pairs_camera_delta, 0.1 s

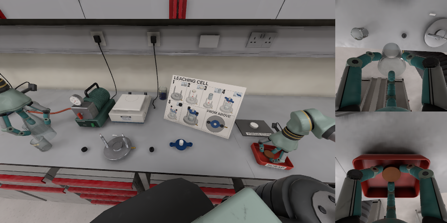R 516 214 567, 0 77 64, 74 43 -51, 44, tips 0 -30 146, 27 15 146, -26 15 146. L -514 52 432, 0 76 64, 87 -32 38, 53, tips 0 36 146, 29 -16 146, -31 -16 146. Base. Head -24 40. Camera 548, 0 -76 -64

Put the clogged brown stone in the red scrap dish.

R: position x=+1 y=-19 z=-15 grip=+3 thumb thumb_x=+0 thumb_y=-2 thumb_z=+0 index index_x=+0 index_y=+0 index_z=+0 middle middle_x=-2 middle_y=+1 middle_z=+0 | L: position x=+0 y=+0 z=+0 grip=-15 thumb thumb_x=+0 thumb_y=-13 thumb_z=-4 index index_x=-14 index_y=+8 index_z=-5 middle middle_x=+14 middle_y=+10 middle_z=-5 | base forward=+0 left=+0 turn_left=+0.0
